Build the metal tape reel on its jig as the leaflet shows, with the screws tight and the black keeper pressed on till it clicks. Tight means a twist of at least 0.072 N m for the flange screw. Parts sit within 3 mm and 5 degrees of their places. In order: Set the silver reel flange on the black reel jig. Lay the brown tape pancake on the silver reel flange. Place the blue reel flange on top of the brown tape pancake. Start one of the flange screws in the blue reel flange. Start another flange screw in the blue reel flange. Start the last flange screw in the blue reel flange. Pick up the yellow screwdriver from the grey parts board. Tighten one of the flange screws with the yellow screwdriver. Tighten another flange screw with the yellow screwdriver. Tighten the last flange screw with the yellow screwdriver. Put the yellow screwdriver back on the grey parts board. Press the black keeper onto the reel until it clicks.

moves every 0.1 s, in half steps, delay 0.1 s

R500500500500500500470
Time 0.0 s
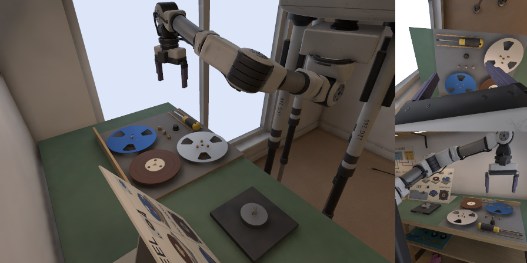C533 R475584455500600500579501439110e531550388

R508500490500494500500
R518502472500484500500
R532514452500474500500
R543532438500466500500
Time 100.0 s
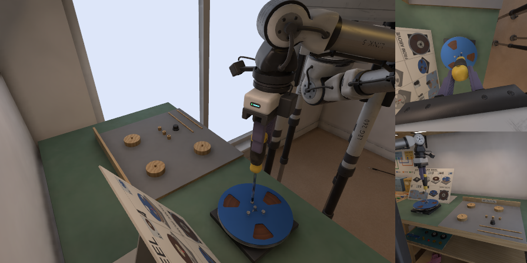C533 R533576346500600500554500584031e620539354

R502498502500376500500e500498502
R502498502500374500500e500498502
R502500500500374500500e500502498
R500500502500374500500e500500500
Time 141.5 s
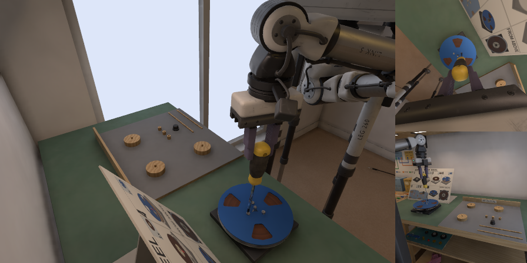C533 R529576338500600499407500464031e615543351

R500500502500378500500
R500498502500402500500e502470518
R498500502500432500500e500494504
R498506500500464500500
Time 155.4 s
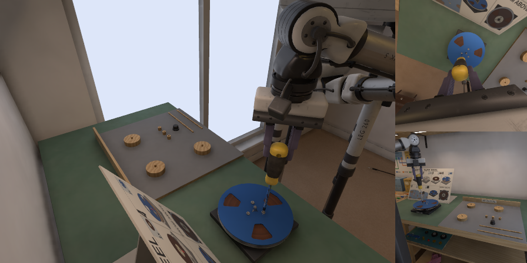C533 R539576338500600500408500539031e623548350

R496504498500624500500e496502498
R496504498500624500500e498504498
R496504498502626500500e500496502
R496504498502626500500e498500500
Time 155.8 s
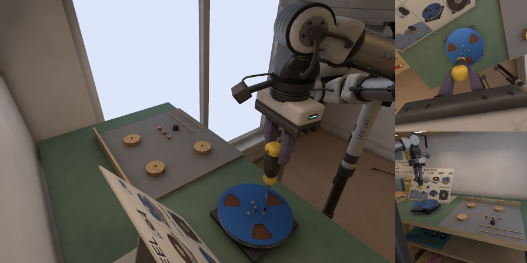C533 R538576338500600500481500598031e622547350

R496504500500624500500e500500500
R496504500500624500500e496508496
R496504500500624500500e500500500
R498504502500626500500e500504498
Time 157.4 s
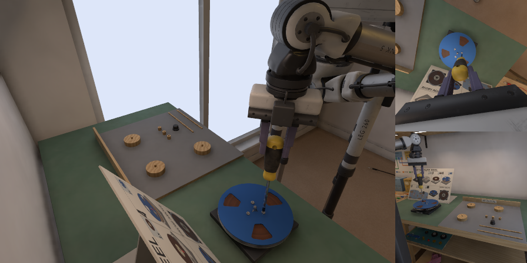C533 R537575339500600500598500480031e622544352

R500500496500374500500e504482510
R500498498498374500500e502486508
R502500496498374500500e502500500
R504500496500374500500e502498502
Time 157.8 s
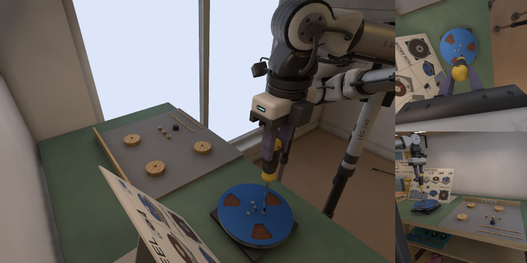C533 R537575338500600500577500564031e623539354

R504500498500376500500e504502500
R504498498500374500500e502502500
R504498500498374500500e504496502
R504500500498374500500e504502500
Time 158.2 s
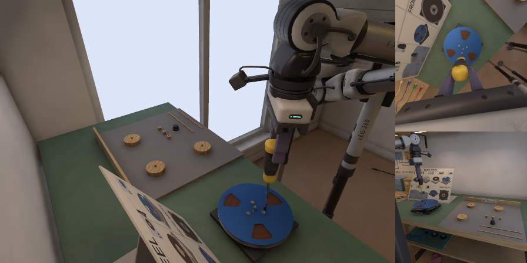C533 R538575337500600500487500599031e624539355

R504500502500374500500e504496502
R502500502500374500500e502500500
R502500504500374498500e502496502
R502500504500376500500e502496504
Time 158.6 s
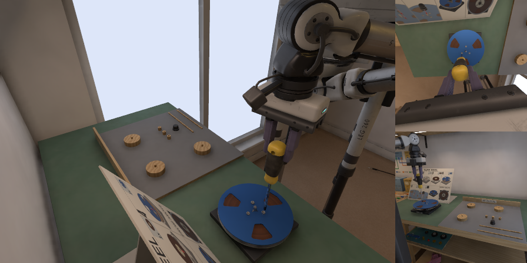C533 R538575338500600500421500561031e624539355

R502500504500374500500e504500502
R502498504498374500500e502498502
R500500504500374498500e500502498
R498500504500378498500e500498500
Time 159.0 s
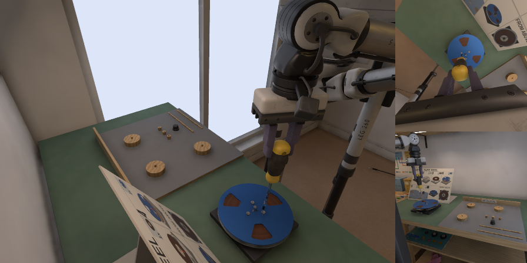C533 R539575338500600500403500477031e625538355

R498500502500400500500e500500500
R498500502498428500500e498510494
R500506502500462500500
R500512500
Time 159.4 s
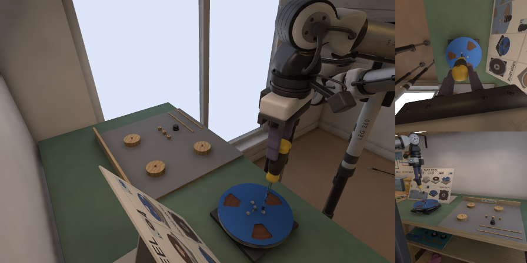C533 R538575339500600500436500423031e625539355

R500510500500498500500
R500506500
hold
hold
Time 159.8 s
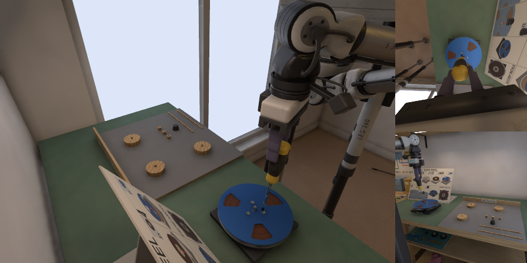C533 R538576339500600500438500422031e625540354

R500506498500550500500
R502506496500598500500
R502506494502622500500e490552474
R500506494502624500500e494534484
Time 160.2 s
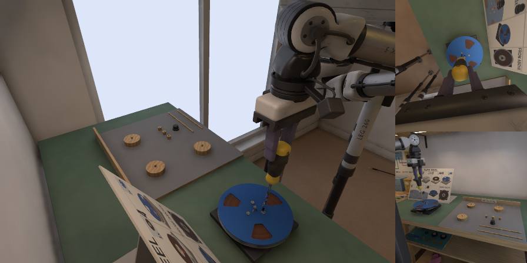C533 R539576339500600500411500455031e624543353

R500506496500624500500e496520492
R498506496500624500500e500506498
R498506496500626500500e498508496
R498506496502626500500e498502498
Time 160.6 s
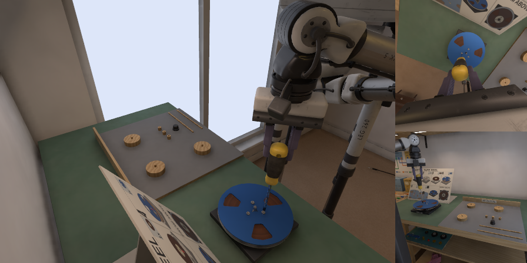C533 R538576338500600500413500549031e623548350

R496506496502626500500e498504498
R496506496502624500500e498500500
R496506498500624500500e496504498
R496506500500624500500e500502500
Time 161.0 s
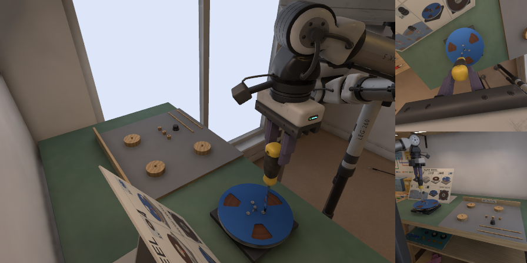C533 R538576337500600500470500595031e622548350

R496506500500626500500e498504498
R496506500502626500500e500500500
R496506500502626500500e500504498
R498506502500624500500e502500500
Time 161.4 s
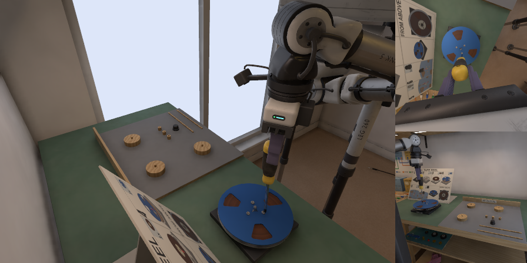C533 R537576338500600500563499577031e621548350

R498506502500624500500e502506498
R498506502500624500500e502502500
R500506502500626500500e502506498
R500506502500626500500e506500502
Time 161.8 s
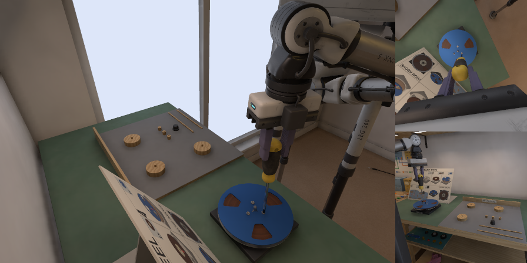C533 R537577338501600500599499513031e621548350

R502506502500626500500e504504500
R502504500500614500500e504504500
R500498500500562500500
R500492498500500500500e502484506
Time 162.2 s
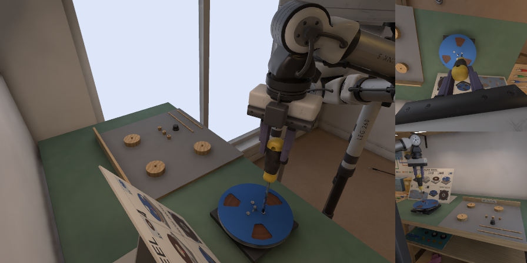C533 R537577339500600500578500437031e621548350

R498492498500438500500e506468514
R500494498500398500500e508458520
R500498496500380500500
R500500496498376500500e506472516
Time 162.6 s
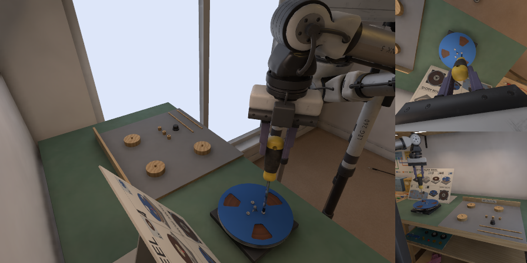C533 R537575339500600500598500480031e622543352

R500500496498374500500e502482510
R500500496500374500500e500498500
R502498496500374500500e502496502
R502500496500374500500e502502500
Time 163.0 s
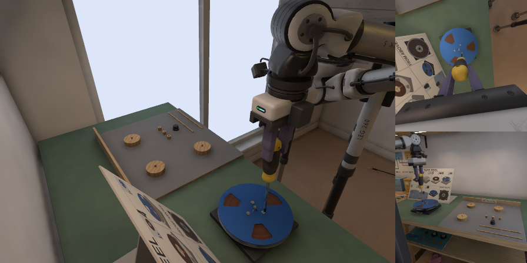C533 R537575338500600500577500564031e623539354

R504500498498374500500e504502500
R504500498498374500500e504500500
R504498500498374500500e504500500
R504500502500374500500e504496504
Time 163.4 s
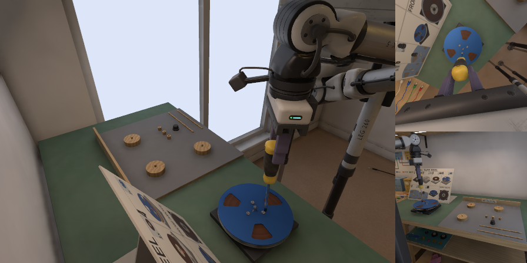C533 R538576337500600500498500600031e623539355

R504500502500376500500e504500502
R504500502500374500500e502506498
R502498504500374500500e504500500
R502500504500374500500e502500500
